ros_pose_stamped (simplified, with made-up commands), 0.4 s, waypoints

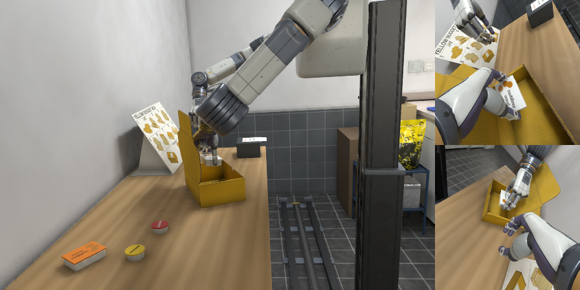R 516 -245 976, 0 0 -100, -17 99 0, 34, tips 15 23 124, 24 72 125, 6 71 125, -10 40 66, -21 39 59. L 442 -49 918, 0 0 -100, -51 86 0, 85, tips 15 3 125, 24 -101 126, 6 -95 126, -10 -43 56, -22 -42 51. Base. Camera 109 1154 1275, 24 -94 -24, -97 -23 -7
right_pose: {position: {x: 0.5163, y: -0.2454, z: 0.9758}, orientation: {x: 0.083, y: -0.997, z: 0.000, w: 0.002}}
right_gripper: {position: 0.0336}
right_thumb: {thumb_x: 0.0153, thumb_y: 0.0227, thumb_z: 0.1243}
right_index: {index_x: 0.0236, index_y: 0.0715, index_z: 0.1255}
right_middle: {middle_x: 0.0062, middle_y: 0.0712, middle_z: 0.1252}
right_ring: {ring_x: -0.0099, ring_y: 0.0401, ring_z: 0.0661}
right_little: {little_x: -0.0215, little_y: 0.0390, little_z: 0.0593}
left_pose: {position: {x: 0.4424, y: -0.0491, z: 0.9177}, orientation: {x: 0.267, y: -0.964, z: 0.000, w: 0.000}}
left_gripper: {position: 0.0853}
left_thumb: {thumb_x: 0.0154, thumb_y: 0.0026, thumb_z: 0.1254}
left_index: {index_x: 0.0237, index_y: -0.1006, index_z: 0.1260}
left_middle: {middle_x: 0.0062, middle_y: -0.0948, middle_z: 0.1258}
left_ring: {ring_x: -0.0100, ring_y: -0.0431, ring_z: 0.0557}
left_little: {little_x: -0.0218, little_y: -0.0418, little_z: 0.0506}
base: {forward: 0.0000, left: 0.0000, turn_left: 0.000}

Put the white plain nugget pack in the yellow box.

right_pose: {position: {x: 0.5169, y: -0.2447, z: 0.9755}, orientation: {x: 0.075, y: -0.997, z: 0.000, w: 0.002}}
right_gripper: {position: 0.0343}
right_thumb: {thumb_x: 0.0151, thumb_y: 0.0225, thumb_z: 0.1243}
right_index: {index_x: 0.0236, index_y: 0.0714, index_z: 0.1255}
right_middle: {middle_x: 0.0062, middle_y: 0.0711, middle_z: 0.1249}
right_ring: {ring_x: -0.0100, ring_y: 0.0403, ring_z: 0.0657}
right_little: {little_x: -0.0210, little_y: 0.0385, little_z: 0.0591}
left_pose: {position: {x: 0.4448, y: -0.0478, z: 0.8594}, orientation: {x: 0.267, y: -0.964, z: -0.001, w: 0.000}}
left_gripper: {position: 0.0710}
left_thumb: {thumb_x: 0.0155, thumb_y: -0.0092, thumb_z: 0.1266}
left_index: {index_x: 0.0236, index_y: -0.0978, index_z: 0.1270}
left_middle: {middle_x: 0.0067, middle_y: -0.0866, middle_z: 0.1256}
left_ring: {ring_x: -0.0101, ring_y: -0.0434, ring_z: 0.0555}
left_little: {little_x: -0.0214, little_y: -0.0418, little_z: 0.0506}
base: {forward: -0.0001, left: 0.0001, turn_left: 0.000}
